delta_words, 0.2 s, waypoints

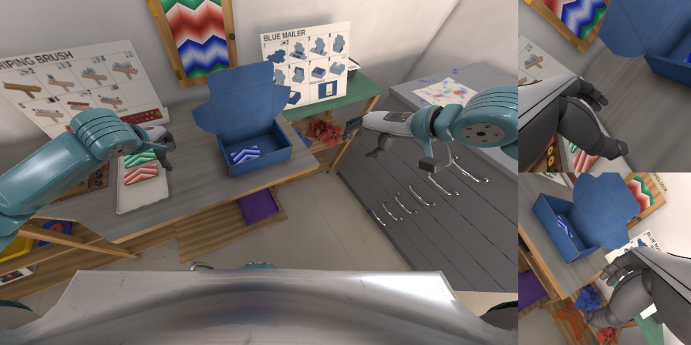R 268 351 313, 0 98 18, -64 -14 76, 56, tips 15 11 124, 22 82 126, 4 82 125. L -268 410 323, 0 100 1, 19 1 -98, 67, tips 15 -6 124, 21 -87 125, 4 -88 125. Base. Head 0 57. Camera 540, 0 84 54, 100 0 0

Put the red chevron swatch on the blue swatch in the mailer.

R right 0 tipaway 0 close 1t500501500i500499499m500500500 L left 60 away 10 tipnear 1 ccw 6 open 1t500501500i500499500m500500500 B500500500 E500500
